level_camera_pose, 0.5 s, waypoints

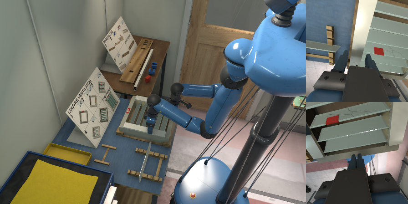R 197 1194 1093, 0 100 0, 24 0 97, 7. L 66 1193 990, 0 100 0, 24 0 97, 54. Base. Camera 1292, 4 70 71, 100 -6 0
R549798523500600500524500597007 L516798498500600500524500597054 B500500500

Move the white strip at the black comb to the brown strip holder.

R549805523500600501524499597008 L507803500500600499524500597014
